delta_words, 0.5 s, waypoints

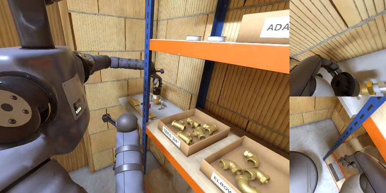R -71 471 404, -28 92 -26, 44 36 82, 96, tips 15 -12 123, 21 106 124, 4 106 125, -13 107 122, -28 104 102. L 113 373 1027, 0 100 0, -63 0 -78, 50, tips 16 -14 125, 24 -79 126, 7 -79 125, -10 -40 66, -22 -40 59. Base. Camera 1374, 1 40 92, 100 -3 0

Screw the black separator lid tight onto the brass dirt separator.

R right 0 tipaway 0 L right 1 ccw 46 open 1t500500500i500500500m500500500r500500500l501501501 B500500500
